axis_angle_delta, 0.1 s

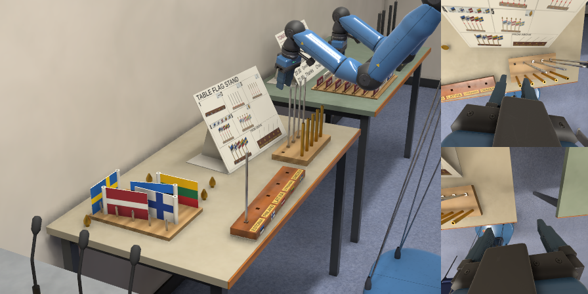R 519 -373 1033, 0 0 -100, 0 -100 0, 94. L 614 91 1083, 20 -14 -97, -36 -93 6, 34. Base. Camera -108 2367 1865, 36 -84 -40, -92 -39 -1

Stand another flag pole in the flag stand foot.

right position: 0.0 0.0 0.0
left position: 0.2 -5.3 -0.4; rotation: -0.08 -0.45 -0.89 7.9
base: 0.0 0.0 0.0
